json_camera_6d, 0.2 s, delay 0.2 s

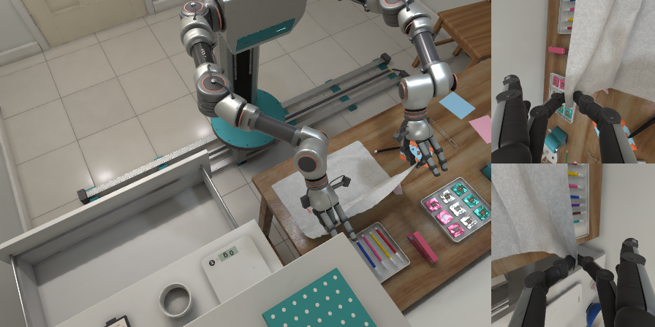R 236 182 981, 30 85 43, 40 30 -87, 0, tips 0 -5 143, 23 83 143, 0 6 149, -23 78 145. L 530 -4 1068, 21 89 41, -46 -28 84, 0, tips 0 8 146, 23 -87 141, 0 -7 148, -23 -78 145. Base. Camera 1857, 1 -49 -87
{"right": {"position": [0.236, 0.182, 0.981], "rotation": [0.870, -0.426, 0.249, 0.396, 0.300, -0.868], "gripper": 0.000, "thumb": [0.000, -0.005, 0.143], "index": [0.023, 0.083, 0.143], "middle": [0.000, 0.006, 0.149], "ring": [-0.023, 0.078, 0.145]}, "left": {"position": [0.530, -0.004, 1.068], "rotation": [-0.862, 0.362, -0.355, -0.462, -0.276, 0.843], "gripper": 0.000, "thumb": [0.000, 0.008, 0.146], "index": [0.023, -0.087, 0.141], "middle": [0.000, -0.007, 0.148], "ring": [-0.023, -0.078, 0.145]}, "base": [0.000, 0.000, 0.000]}

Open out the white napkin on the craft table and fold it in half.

{"right": {"position": [0.223, 0.158, 0.986], "rotation": [0.870, -0.425, 0.250, 0.406, 0.330, -0.852], "gripper": 0.000, "thumb": [0.000, 0.026, 0.120], "index": [0.023, 0.088, 0.140], "middle": [0.000, -0.047, 0.099], "ring": [-0.023, 0.078, 0.145]}, "left": {"position": [0.522, -0.019, 1.079], "rotation": [-0.860, 0.369, -0.353, -0.474, -0.320, 0.820], "gripper": 0.000, "thumb": [0.000, -0.030, 0.117], "index": [0.023, -0.090, 0.140], "middle": [0.000, 0.045, 0.100], "ring": [-0.023, -0.078, 0.145]}, "base": [0.000, 0.000, 0.000]}
